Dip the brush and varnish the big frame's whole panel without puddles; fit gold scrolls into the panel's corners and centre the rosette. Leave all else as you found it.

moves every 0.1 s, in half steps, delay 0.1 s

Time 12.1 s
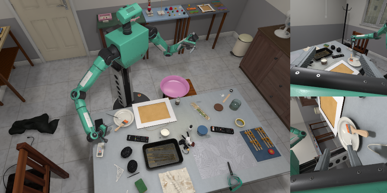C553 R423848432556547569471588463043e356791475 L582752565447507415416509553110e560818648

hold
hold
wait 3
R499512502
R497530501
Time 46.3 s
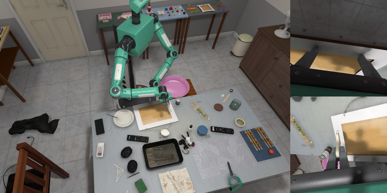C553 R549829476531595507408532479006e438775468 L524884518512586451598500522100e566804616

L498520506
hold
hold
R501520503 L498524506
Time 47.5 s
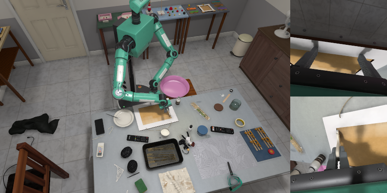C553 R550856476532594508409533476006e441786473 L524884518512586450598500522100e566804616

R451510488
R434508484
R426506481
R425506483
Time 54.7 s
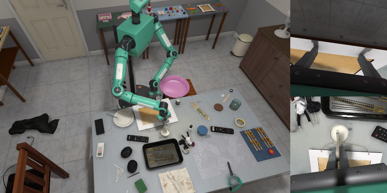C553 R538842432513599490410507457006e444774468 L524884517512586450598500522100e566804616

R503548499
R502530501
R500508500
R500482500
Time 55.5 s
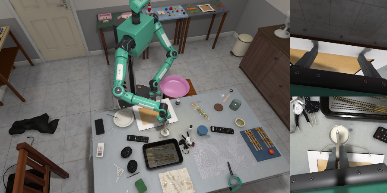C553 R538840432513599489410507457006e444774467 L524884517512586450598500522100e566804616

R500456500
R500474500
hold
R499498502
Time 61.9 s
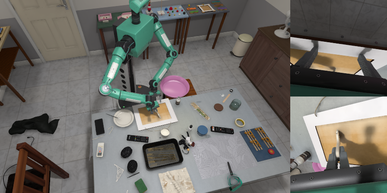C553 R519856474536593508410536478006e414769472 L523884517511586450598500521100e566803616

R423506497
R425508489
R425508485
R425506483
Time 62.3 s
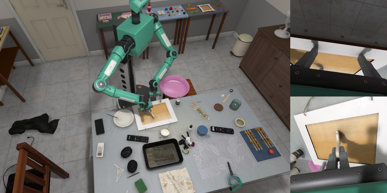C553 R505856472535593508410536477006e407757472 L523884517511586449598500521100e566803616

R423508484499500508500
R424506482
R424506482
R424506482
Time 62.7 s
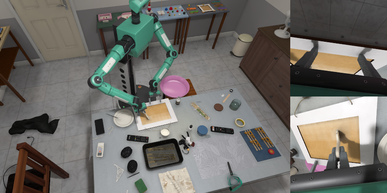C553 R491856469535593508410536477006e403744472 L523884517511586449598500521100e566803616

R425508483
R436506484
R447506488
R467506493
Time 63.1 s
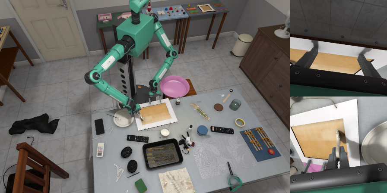C553 R480857466535593508410536477006e401735473 L523884517511586449598500520100e566803616

hold
hold
hold
R501504503498500518500
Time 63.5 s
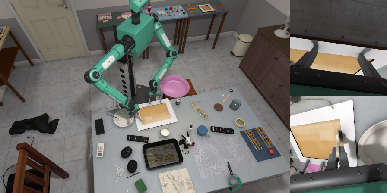C553 R479857466535593508410536477006e401734473 L523884517511586449598500520100e566803616

R513502505496500530500
R525500508493500540500
R532502511491500544500
R537506510491502545500
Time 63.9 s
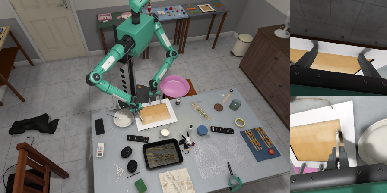C553 R484855467514599503404514475006e403744472 L523884517511586449598500520100e566803616

R541508510491502544500
R543512510492500542500e567616495
R545516511491500539500
R547518512492500535500
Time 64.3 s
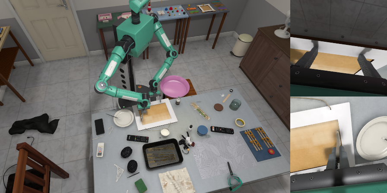C553 R492855469482598495405481477006e416768471 L523884517511586449598500520100e566803616

R549518512494500530500
R556516515497498514500
R564510518
R571508520
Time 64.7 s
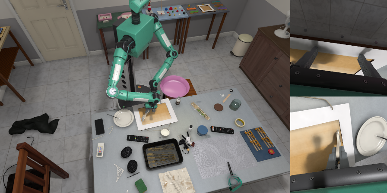C553 R503857471465593490409463478006e432782473 L524884517511586450598500521100e566803616

R576506520505500491500
R578506520
R578506520
R579506523
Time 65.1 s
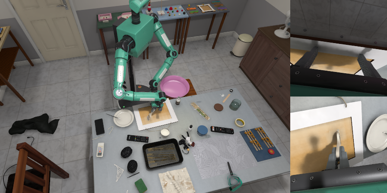C553 R517857475465593491409463479006e445789475 L524884517511586450598500521100e566803616

R579506523
R578506520
R578506520
R578506520
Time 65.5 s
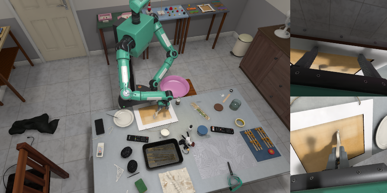C553 R532857478465593491409464479006e459793478 L524884517512586450598500522100e566804616

R577506522
R580506521
R578506520
R578506520
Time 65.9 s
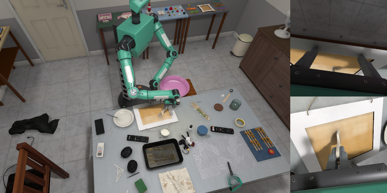C553 R547857482464593491410463479006e474795482 L524884517512586450598500522100e566804616

R577506522
R577506522
R576506520
R566506516
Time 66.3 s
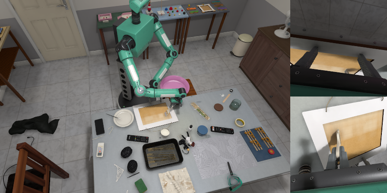C553 R561857486464593492409464478006e488794488 L524884517512586450598500522100e566804616

R552506514
R533506509
hold
hold
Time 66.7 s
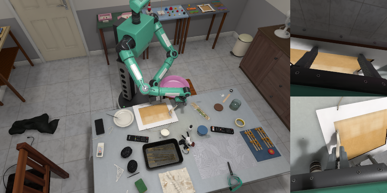C553 R568857487465593492409464478006e495794491 L524884517512586450598500522100e566804616

hold
R496504501504498482500
R484502497507498473500
R470502494510500463500
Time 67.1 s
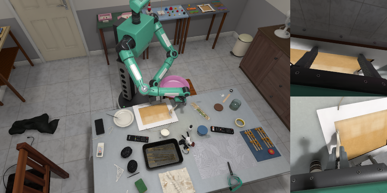C553 R566856487471595493407470477006e489794489 L524884517512586450598500522100e566804616

R463502492510500457500
R458504492510500457500
R458508492510502457500
R458512492510500459500
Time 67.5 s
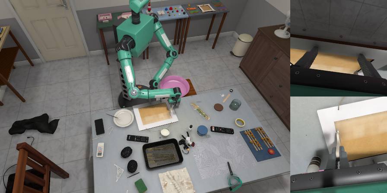C553 R558854485499600500403499476006e466796481 L524884517512586450598500522100e566804616

R458516492511500462500
R458518492508500463500
R456520493508500465500
R453520495506500477500
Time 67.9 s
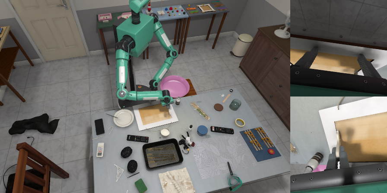C553 R550856483528596507407528477006e442794478 L524884517512586450598500522100e566804616

R449516495503500491500
R437512493
R428510488
R425508485
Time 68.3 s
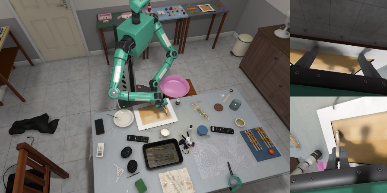C553 R539856481535593509409536478006e428789477 L524884517511586450598500521100e566804616

R424510482
R424508482
R424508482
R425508483 L504528508
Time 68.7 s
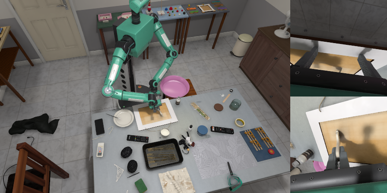C553 R525857477535593509410536478006e417779476 L524884517511586450598500521100e566804616

R425508483
R425508483
R424508482
R424508482
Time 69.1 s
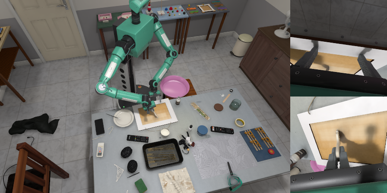C553 R512857474535593509410536477006e408767474 L523884517511586449598500521100e566804616

R424508482
R425508485
R423508484
R424508482
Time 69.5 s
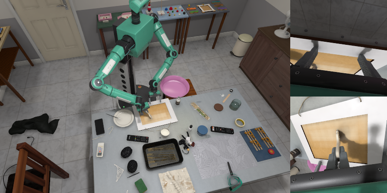C553 R498857471536593508410537477006e403752473 L523884517511586449598500521100e566804616

R424508482
R424508482
R424506482
R433506486
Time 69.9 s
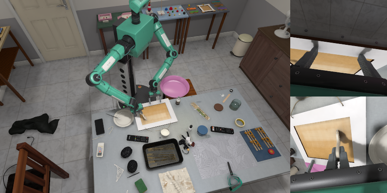C553 R484857467536593508410537477006e402738472 L523884517511586449598500521100e566804616

R447506488
R467506493
hold
hold
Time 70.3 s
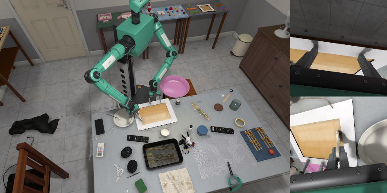C553 R478857466535593508410536477006e402733472 L523884517511586449598500521100e566804616

hold
R496494501
R501480503498500512500
R519474513498500518500
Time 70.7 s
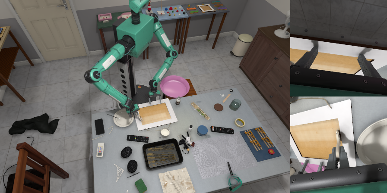C553 R478855466531595508408532477006e402732472 L523884517511586450598500521100e566803616

R530478523495500526500
R535486527491500533500
R535492527490500537500
R536498529489500538500
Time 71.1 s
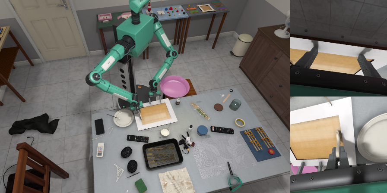C553 R484852471510599503403511476006e402745473 L523884517511586450598500521100e566803616

R535502529488500540500
R535504529490500541500
R535508529491500539500
R531514527492500535500
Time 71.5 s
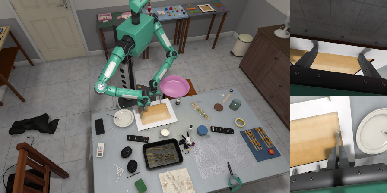C553 R492853476482598496404482477006e412774475 L523884517511586450598500521100e566803616

R528518524492498529500
R522522516494498519500
R520522509497500508500
R535514510
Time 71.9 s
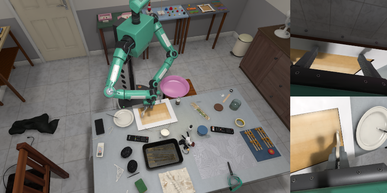C553 R497857480467594491409466478006e424787478 L523884517511586449598500521100e566803616

R556510515
R572508518
R576506520
R574506519
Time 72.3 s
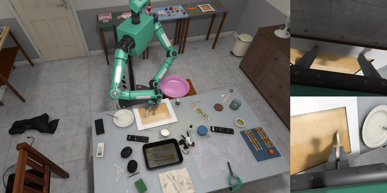C553 R509857483465593491409463479006e437795480 L524884517511586450598500521100e566803616

R573506521e557510500
R573506521e561498493
R574506519e562492492
R574508519e559500501
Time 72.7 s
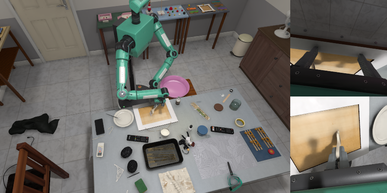C553 R523857486465593491409464478006e451796480 L524884517511586450598500521100e566804616

R573508521e561498502
R573506521e561494502
R574506519e559498507
R574506519
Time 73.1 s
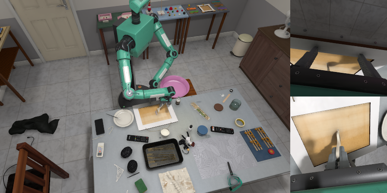C553 R538857490465593491409464478006e466796481 L524884517511586450598500521100e566804616

R571508520
R572508518
R574506519
R576506520
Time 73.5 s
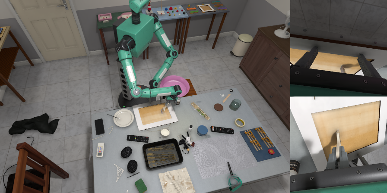C553 R552857493465593491409464478006e479797486 L524884517511586450598500521100e566804616

R570508518
R562508517
R549508512
R529506508
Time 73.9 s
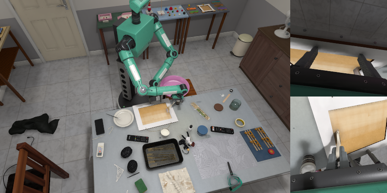C553 R564857497465593491409464478006e491796491 L524884517511586450598500521100e566804616

hold
hold
hold
R498494499e488492485
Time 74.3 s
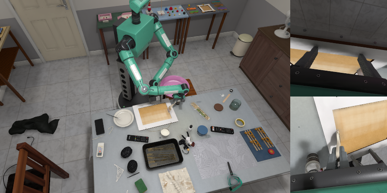C553 R565857497466593491409465478006e492796491 L524884517511586450598500521100e566804616

R492476497503498492500e483478471
R482442485501498492500e471464456
R475416475499496489500e462446445
R472404465501494485500e455428434
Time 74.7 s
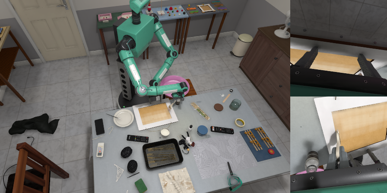C553 R563846494473596491407471476006e486789483 L524884517511586450598500521100e566804616

R472408459501492485500e450424436
R468426445501492485500
R465450429499492485500
R461478411501492485500
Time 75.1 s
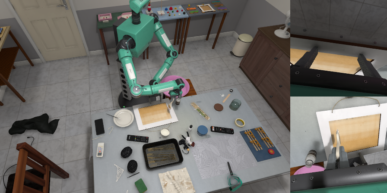C553 R556830483484598489406482471006e474776471 L524884517511586450598500521100e566804616

R460494400501492484500
R460502393501492484500
R460502393499490483500
R460502393499490483500
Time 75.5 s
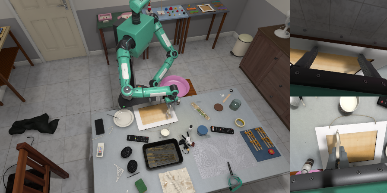C553 R548830461497599490407493464006e457771467 L524884517511586450598500521100e566804616

R460504395499492483500e434490494
R460504395499492483500e442490497
R462506400499492485500
R470502420500494487500
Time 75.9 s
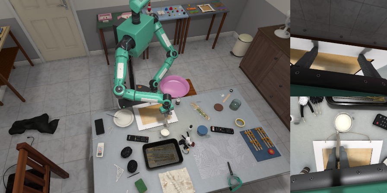C553 R540831439509599490409504459006e444768465 L524884517511586450598500521100e566803616

R480502447499496491500
R490500473
hold
hold
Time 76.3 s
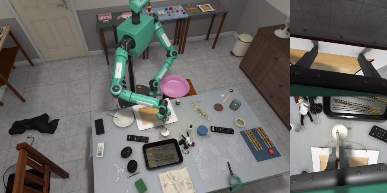C553 R537831432513599489410507457006e441767465 L524884517511586450598500521100e566803616

hold
R502510501
R502522501
R502540501
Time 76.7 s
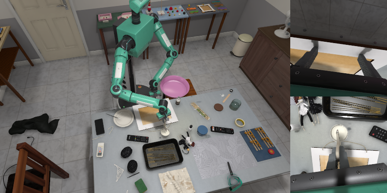C553 R537833432513599489410507457006e442768466 L524884517511586450598500521100e566803616

R503552499
R504560499
R504558499
R504544499
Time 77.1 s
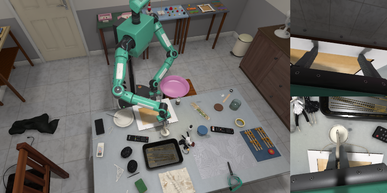C553 R538845432513599490410507457006e444773467 L524884517511586450598500521100e566803616

R503528499
hold
R499496502
R499470502
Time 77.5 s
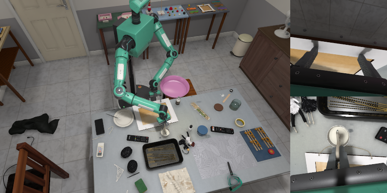C553 R538849431513599489410507457006e445774468 L524884517511586450598500521100e566803616

R499450502
R499438502
R499440502
R500456500
